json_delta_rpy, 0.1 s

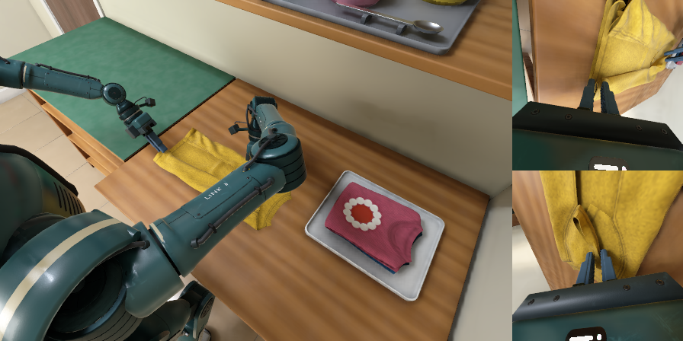R 481 -218 833, -48 -11 -87, 85 18 -50, 13. L 457 112 830, -9 -63 -77, -12 -77 63, 13. Base. Camera 73 -424 1492, 53 26 -81, 43 -90 -1

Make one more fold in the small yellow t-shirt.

{"right": {"position": {"x": 1.3, "y": 1.0, "z": 0.6}, "rotation": {"roll": 0.1, "pitch": -0.9, "yaw": 0.3}, "grip": 0.17}, "left": {"position": {"x": 1.1, "y": 1.1, "z": 0.1}, "rotation": {"roll": 0.7, "pitch": -0.1, "yaw": 0.1}, "grip": 0.16}}
